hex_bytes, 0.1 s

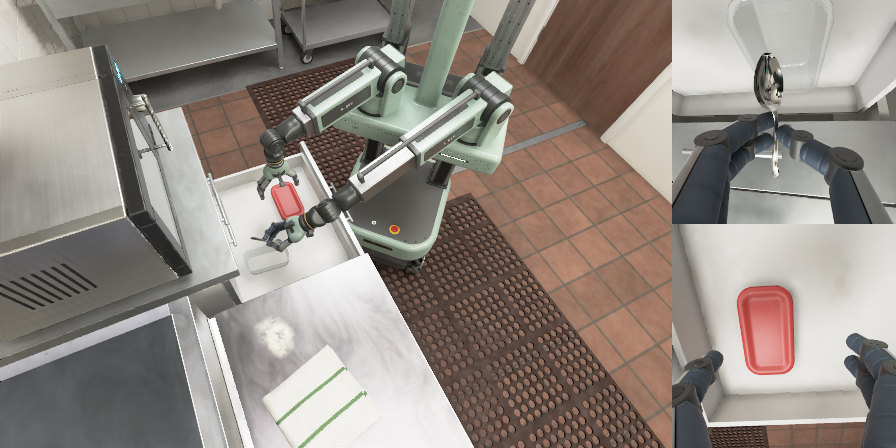R -156 1099 787, 0 100 0, -91 0 -42, 119, tips 0 -69 145, 12 67 146, -12 68 146. L -168 1091 558, -78 61 -16, 20 -1 -98, 1, tips 0 1 142, 12 -15 148, -12 -18 147. Camera 1239, 4 86 50, 100 -5 0

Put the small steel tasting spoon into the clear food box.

8008008008008008000EA80080080080080080080080080088A80986B80480B7FBFFF800800800800800800800800800
